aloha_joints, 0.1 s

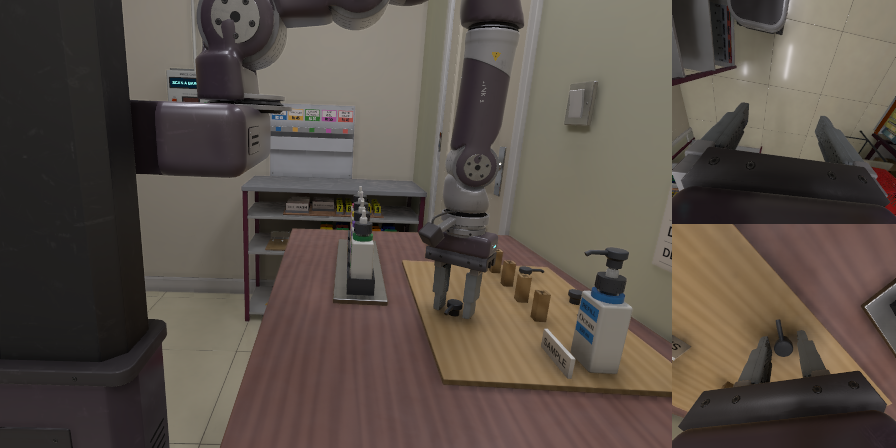R joints 91 70 -8 120 3 -2 -57, 55 -518 25, 0 0 -100, 60 80 0, 37. L joints 9 29 1 110 0 40 -9, 442 245 273, 0 0 -100, 0 100 0, 94. Torso joints 842. Base. Camera -554 -312 310, 97 -2 -25, -1 -100 4
[0.150, 0.505, 0.023, 1.923, 0.001, 0.691, -0.151, 1.00, 1.586, 1.224, -0.134, 2.094, 0.052, -0.041, -0.995, 0.40, 0.842, 0.000, 0.000, 0.000]

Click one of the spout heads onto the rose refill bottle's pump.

[0.149, 0.505, 0.023, 1.924, 0.000, 0.691, -0.150, 1.00, 1.585, 1.190, -0.066, 2.057, 0.100, -0.039, -1.042, 0.40, 0.842, 0.000, 0.000, 0.000]
